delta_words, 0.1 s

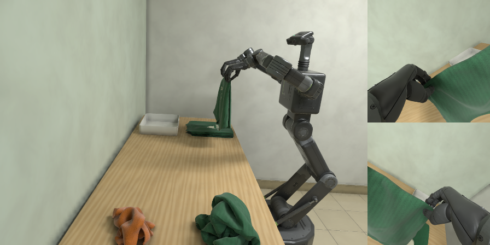R 300 230 1921, -31 94 -10, -95 -31 5, 2, tips 19 42 123, 25 59 126, 5 59 127, -13 51 122, -28 52 109. L 290 230 1695, -30 95 11, 95 30 -4, 1, tips 19 -43 122, 23 -61 126, 3 -58 125, -13 -53 122, -28 -53 109. Base. Camera 678, 1 29 96, 100 -5 0

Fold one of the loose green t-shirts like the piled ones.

R up 1 near 2 tipaway 0 close 2t501532482i494476489m500487493r500499500l500500500 L near 2 close 1t501471483i497524490m501512494r500501500l500500500 B502557500
